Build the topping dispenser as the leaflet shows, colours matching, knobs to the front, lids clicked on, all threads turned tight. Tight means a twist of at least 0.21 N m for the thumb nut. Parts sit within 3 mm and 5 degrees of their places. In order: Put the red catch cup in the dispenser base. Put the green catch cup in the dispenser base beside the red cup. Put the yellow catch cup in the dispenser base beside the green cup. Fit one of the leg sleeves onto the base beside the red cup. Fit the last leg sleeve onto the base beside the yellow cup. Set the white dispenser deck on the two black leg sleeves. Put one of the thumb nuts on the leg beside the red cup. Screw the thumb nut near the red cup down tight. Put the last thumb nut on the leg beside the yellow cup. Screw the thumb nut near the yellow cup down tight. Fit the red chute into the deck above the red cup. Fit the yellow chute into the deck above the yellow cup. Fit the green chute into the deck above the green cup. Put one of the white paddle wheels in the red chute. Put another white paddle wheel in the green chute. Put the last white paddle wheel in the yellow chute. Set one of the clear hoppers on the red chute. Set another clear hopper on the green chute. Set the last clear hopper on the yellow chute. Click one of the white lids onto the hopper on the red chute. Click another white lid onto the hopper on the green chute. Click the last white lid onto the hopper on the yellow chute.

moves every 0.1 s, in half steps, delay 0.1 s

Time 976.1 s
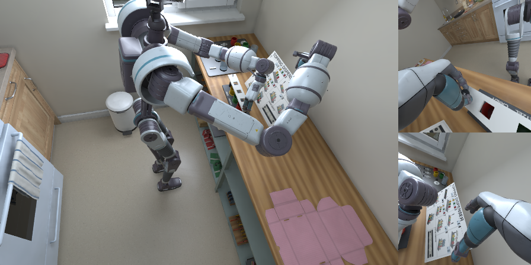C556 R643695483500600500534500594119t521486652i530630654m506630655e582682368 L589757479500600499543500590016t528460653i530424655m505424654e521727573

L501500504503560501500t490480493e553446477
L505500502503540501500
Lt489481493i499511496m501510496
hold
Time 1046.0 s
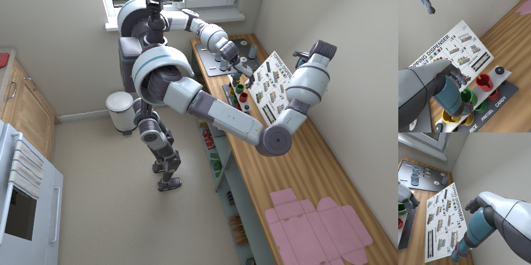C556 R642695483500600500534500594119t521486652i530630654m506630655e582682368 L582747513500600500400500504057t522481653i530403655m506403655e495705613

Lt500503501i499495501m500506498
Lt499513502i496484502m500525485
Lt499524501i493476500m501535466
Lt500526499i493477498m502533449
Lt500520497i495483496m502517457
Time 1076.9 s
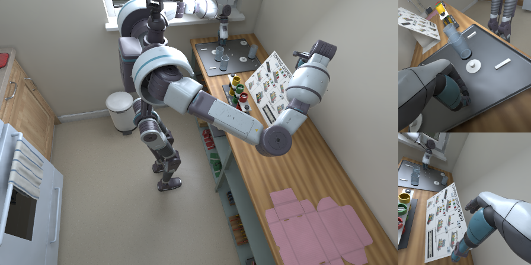C556 R643695483500600500534500594119t521486652i530630654m506630655e582682368 L562782667495598517474483595005t521462653i524427654m509447589e473692628

L502442489m500500496
L504424477m500500496
L506414459
L505414442498502501500m500500496e462462517
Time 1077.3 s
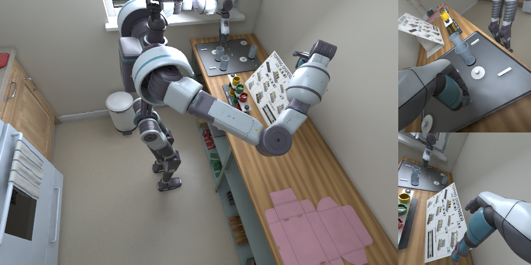C556 R643695483500600500534500594119t521486652i530630654m506630655e582682368 L563769663495598517474482595004t521461653i525426655m509446584e468687630

L506422427
L506434416t503483495m500499497
L507448407498502501500
L507456403
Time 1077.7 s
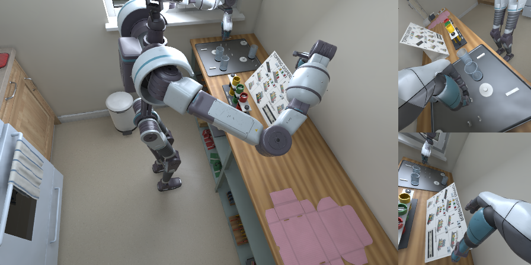C556 R642695483500600500534500594119t521486652i530630654m506630655e582682368 L564753647495598518475482595005t521461653i525426655m509446580e460680634

L507466396m500499498e482486505
L506474395e489486504
L507480392497502499500
L507488392
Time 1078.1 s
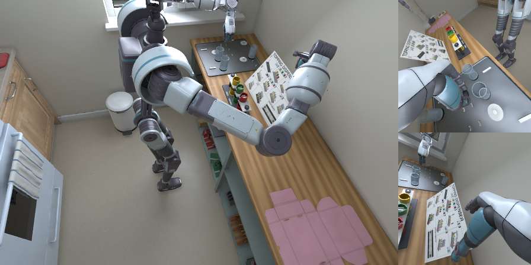C556 R642695483500600500534500594119t521486652i530630654m506630655e582681368 L565746626496598518476481595005t521461653i525426655m509444578e456677635

L506492393
L505494391496502500500
L505496391e518504497
L507498390498502501500e522502496
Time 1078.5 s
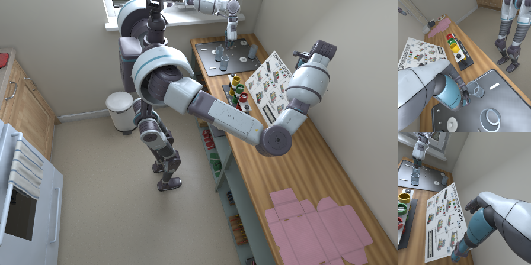C556 R642695483500600500534500594119t521486652i530630654m506630655e582682368 L566744603496598517478482596005t521461653i525426655m509444578e456678635

L507498390
L507496390
L505498391497502499500
L504498393t504483495e537510490
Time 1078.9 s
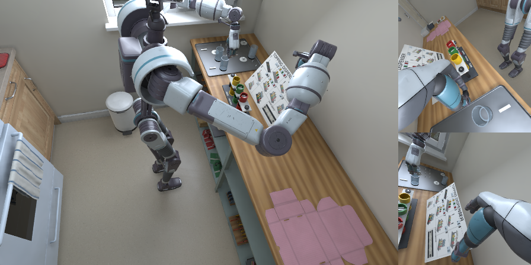C556 R642695483500600500534500594119t521486652i530630654m506630655e582681368 L567743579496598518478482596005t521461653i525426655m509444578e462680633

L506498393e543508490
L506498393498502501500e550510485
L505498391
L506494393
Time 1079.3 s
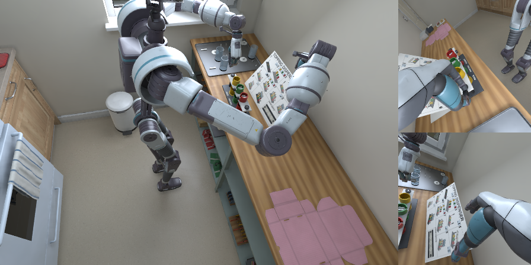C556 R642695483500600500534500594119t521486652i530630654m506630655e582682368 L568743556496598517480482596006t522461653i525426655m509444578e471682631

L503502392
L503506396498502501500e559516475
L504510421
L503516452
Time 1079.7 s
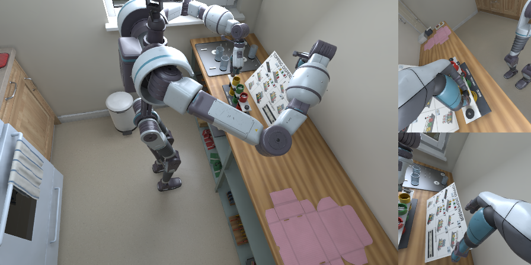C556 R642695483500600500534500594119t521486652i530630654m506630655e582682368 L569743534496598517481482596006t522461653i525426655m509444578e484686626

L500512478
hold
L499500503499500498500
hold
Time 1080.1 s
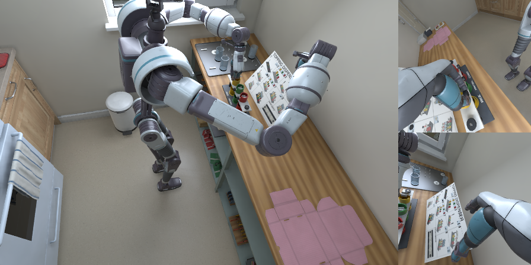C556 R642695483500600500534500594119t521486652i530630654m506630655e582682368 L569745530496598517481483597006t522461653i525426655m509444578e488687623

L500502500
L499506498501498497500
L497514499500496496500
L497518499
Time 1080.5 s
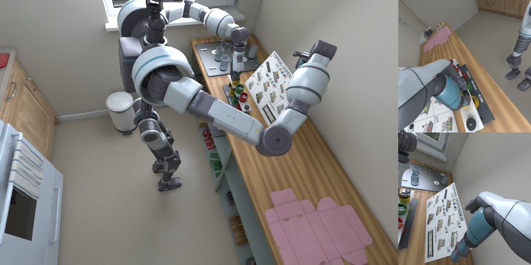C556 R643695483500600500534500594119t521486652i530630654m506630655e582681368 L569746530497598517479482596006t522461653i525426655m509444578e487688624

L498520501
L500524500
L500530500
L500530500
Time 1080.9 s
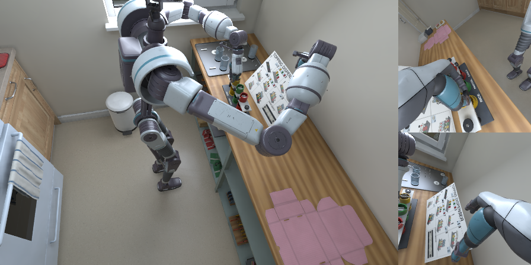C556 R642695483500600500534500594119t521486652i530630654m506630655e582681368 L569751530498599517478483596006t522461653i525426655m509444578e486690624

L500526500
L500514500501500497500
hold
hold
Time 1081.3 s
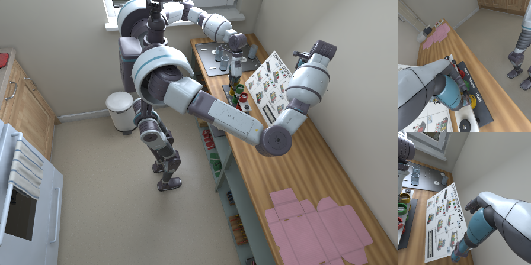C556 R643695483500600500534500594119t521486652i530630654m506630655e582682368 L569755530499598517478483596006t522461653i525426655m509444578e486692623

Lt505483495
hold
L503500501
Lt502487496i501512496
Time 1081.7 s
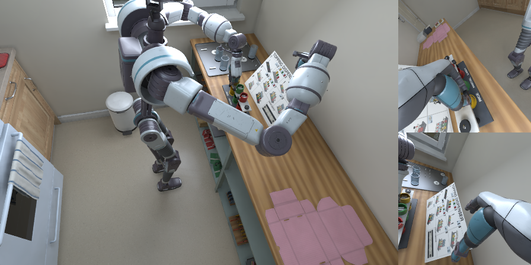C556 R643695483500600500534500594119t521486652i530630654m506630655e582682368 L569755530499598517478483596006t523461653i525426655m509444578e485692623

L503500501t500496499i500504499
Lt499500500i500499500
Lt500501500
hold
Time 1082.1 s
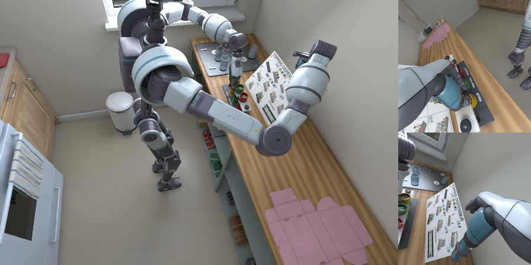C556 R642695483500600500534500594119t521486652i530630654m506630655e582682368 L570755530499598517478483596008t523463653i524425655m509444578e486692623

Lt500501500i500499500
Lt501503500i500497500
Lt500507500i499491500m500501504
Lm500501507
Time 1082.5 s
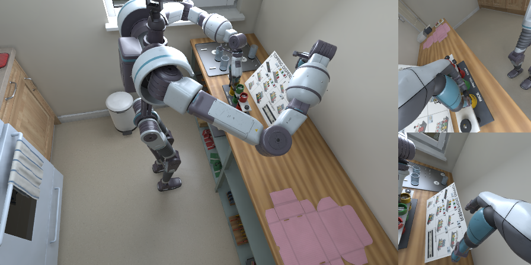C556 R642695483500600500534500594119t521486652i530630654m506630655e582682368 L570755530499598517478483596011t523465653i524422655m509444578e486692623

Lt499503500i499495500m500499509
Lt499499500i499499500m500500508
Lm500500507
L500498500m500500503
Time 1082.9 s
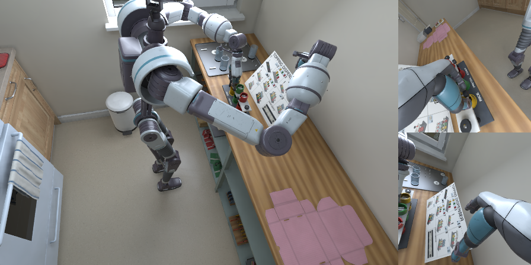C556 R642695483500600500534500594119t521486652i530630654m506630655e582682368 L570755530499598517478483596018t522469653i523416655m509445589e486692623

L500488500m500500502
L500474500m500500502
L499454498e506474504
L499442498
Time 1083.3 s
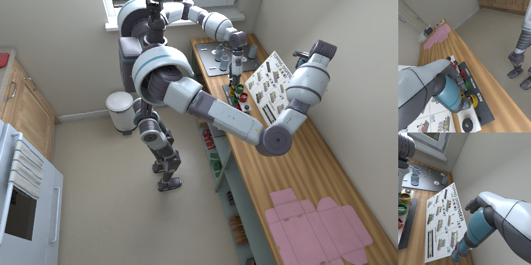C556 R643695483500600500534500594119t521486652i530630654m506630655e582682368 L569752530499598518478483596017t522468653i523416655m509445592e486691623

L502446499
L500466500
L500482500
hold
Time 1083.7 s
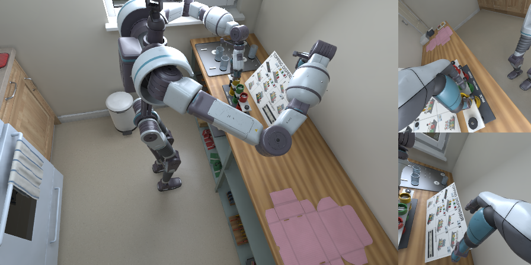C556 R642695483500600500534500594119t521486652i530630654m506630655e582682368 L569742530499598518478483596017t522468653i523416655m509445593e487686624

hold
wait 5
Lt500501500i500497500m499500501
Lt499511502i500486502m499501513
Lt499527502i500472501m498483541
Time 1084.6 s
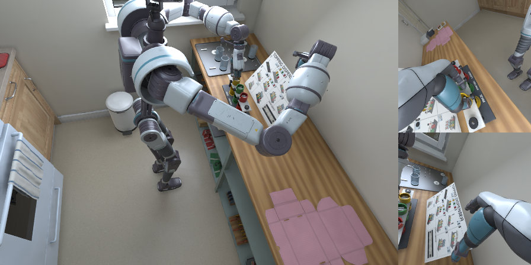C556 R642695483500600500534500594119t521486652i530630654m506630655e582681368 L569742530499598518478483596018t522468653i523415655m509445593e487686624

Lt500535500i502464499m497455556
Lt501534497i505470497m498430545
Lt501522496i507482497m499449521
Lm500470502
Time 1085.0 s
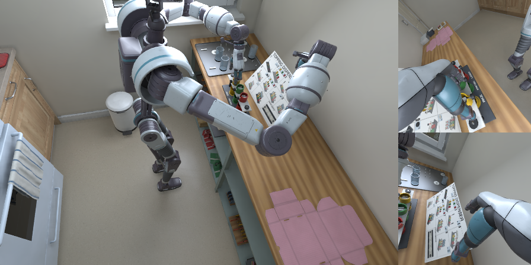C556 R642695483500600500534500594119t521486652i530630654m506630655e582681368 L569742530499598518478483596092t521503654i525377655m506404651e487686624

Lm500486499
hold
hold
hold
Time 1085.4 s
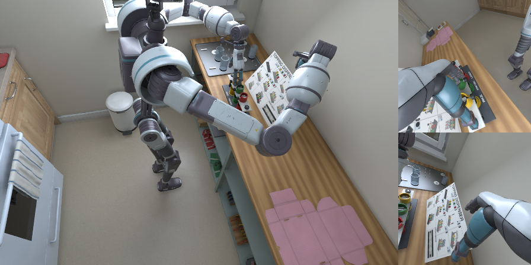C556 R642695483500600500534500594119t521486652i530630654m506630655e582681368 L569742530499598518478483596119t522514652i530371654m505371654e487686624

hold
L498484507498498501500t500492502i500502501m500502500
L497472520496494501500t500488502i500505501m500506500
L496474551496492500500t500486501i500508501m500509500
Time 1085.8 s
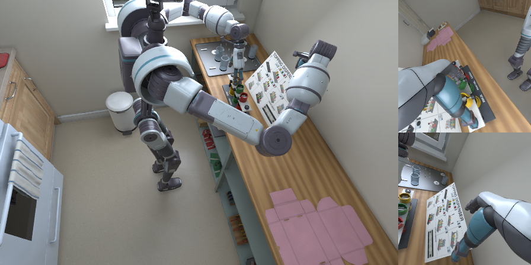C556 R643695483500600500534500594119t521486652i530630654m506630655e582682368 L569739531499599517477483596118t522510653i530372654m505371654e486686625

L493488582496490500500t499488500i500510500m500510500
L492504600493488498500t499489500i500510500m500511500e422486530
L491520604493486498500t500490500i500510500m500511500e420490527
L492528602493486498500t500493500i500510500m500511500e424494521
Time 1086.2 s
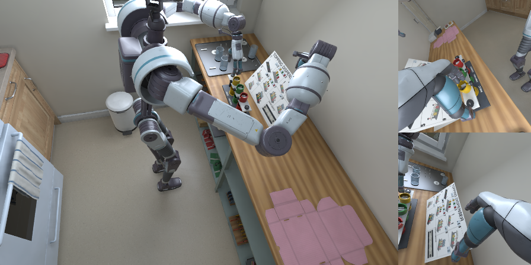C556 R642695483500600500534500594119t521486652i530630654m506630655e582682368 L568738548498599512470488594089t521494653i530385655m506384654e474683630

L493528599493486498500t500495500i500511500m500511500
L493526599493486498500t500495500i500501500m501500500
L492530600496488500500t500501500i500499500m500501500
L492530600496488500500t500499500i500502500m500503500
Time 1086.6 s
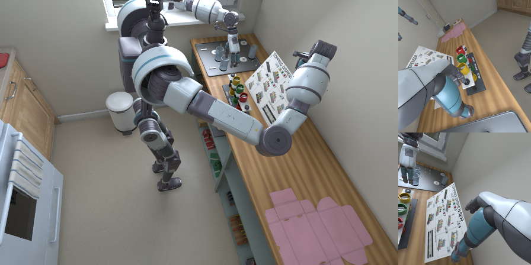C556 R642695483500600500534500594119t521486652i530630654m506630655e582681368 L566744569498600506460494591074t521487653i530393655m506393654e458682634

L492528600495486498500t500497500i500503500m500503500
L491532598495486498500t500489500i500507500m500503500e455492507
L491534592495488498500t500501500i500501500e464492506
L494532567497492497500t500503500i500501500
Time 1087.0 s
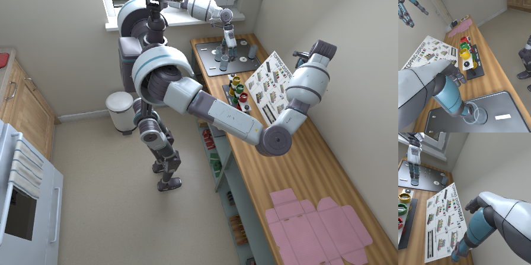C556 R642695483500600500534500594119t521486652i530630654m506630655e582682368 L565751590499600501451498587065t521482653i530398655m506396655e448681635

L497526537499496498500i500499500
L499516515
L500506504500498500500
hold
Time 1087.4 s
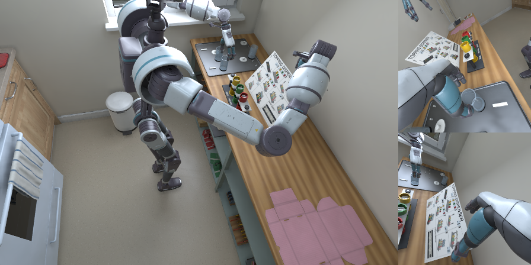C556 R642695483500600500534500594119t521486652i530630654m506630655e582682368 L564755597500600500449500586070t521487653i530397655m506396655e445681635

L500500500
L500504500
L499518503
L499532503
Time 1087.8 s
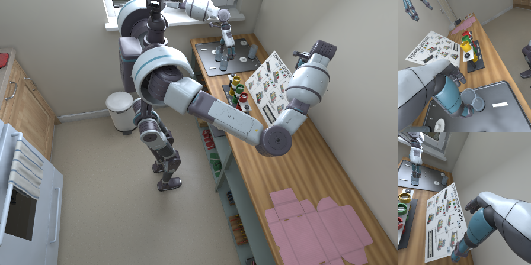C556 R642695483500600500534500594119t521486652i530630654m506630655e582682368 L564756597500600500448500586070t521487653i530397655m506396655e444682635

L499548503
L500554500
L500552500
L500540500
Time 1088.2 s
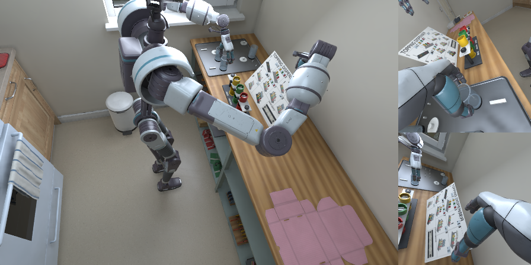C556 R642695483500600500534500594119t521486652i530630654m506630655e582682368 L564766597500600500448500586070t521487653i530397655m506396655e445685634

L498524501
hold
hold
Lt500498500i500501500m500502500
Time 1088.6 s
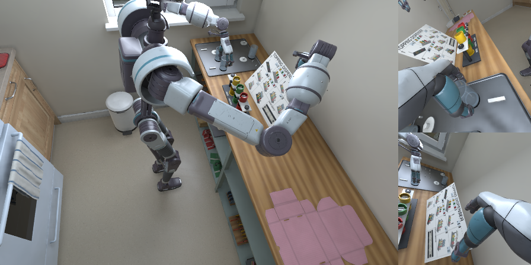C556 R642695483500600500534500594119t521486652i530630654m506630655e582682368 L564770598500600500448500586070t521487653i530397655m506396655e446687634

L500500500t500495500i500505500m500505500
Lm500505500
Lt500496500i500505500m500505500
Lt500496500i500505500m500505500
Lt500496500i500505500m500505500
